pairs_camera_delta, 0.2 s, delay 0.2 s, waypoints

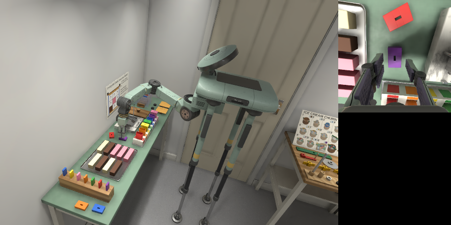R -321 144 1370, -14 84 53, 15 -51 85, 46. Base. Camera 947, 14 -84 -53

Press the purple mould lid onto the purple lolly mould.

position x=-4 y=+23 z=+15 rotation rx=-0.2 ry=+0.1 rz=-0.2 | base forward=+0 left=-1 turn_left=+0.0
